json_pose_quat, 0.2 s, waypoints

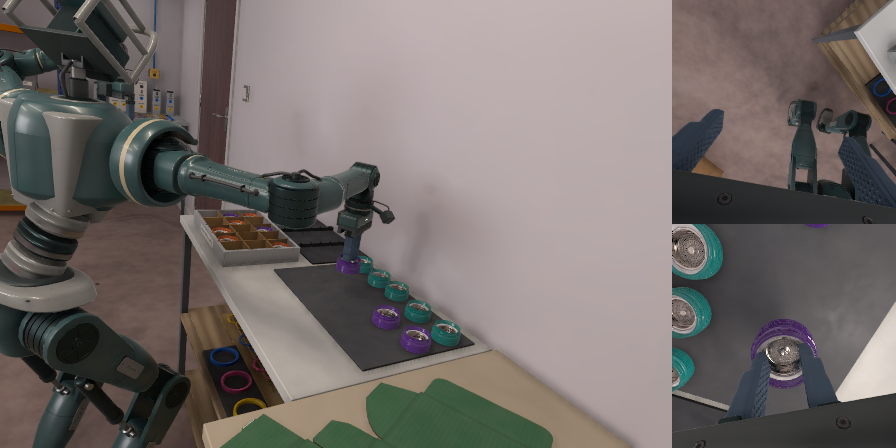R 348 -552 106, 0 0 -100, -100 -1 0, 29. L 358 302 301, 0 0 -100, 0 -100 0, 110. Base. Camera -597 -900 499, 88 37 -30, 43 -89 15
{"right": {"position": [0.348, -0.552, 0.106], "rotation": [0.001, 0.710, -0.704, 0.001], "gripper": 0.029}, "left": {"position": [0.358, 0.302, 0.301], "rotation": [0.000, 1.000, 0.000, 0.000], "gripper": 0.110}, "base": [0.000, 0.000, 0.000]}

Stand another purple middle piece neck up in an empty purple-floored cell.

{"right": {"position": [0.358, -0.496, 0.107], "rotation": [0.001, 0.713, -0.701, 0.000], "gripper": 0.033}}
